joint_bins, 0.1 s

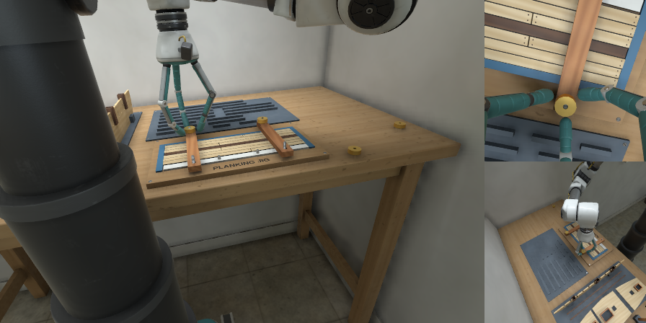R joints 13 36 -39 118 -143 102 155, 324 -122 863, 0 0 -100, 29 96 0, 34, tips 0 -23 200, 21 12 200, -20 12 200. Torso joints 527. Base. Camera -242 -130 1070, 86 -17 -49, -23 -97 -6

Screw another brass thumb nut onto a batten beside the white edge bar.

128 128 128 128 128 128 128 54 128 128 128 128 128 128 128 128 128 128 128 128 128
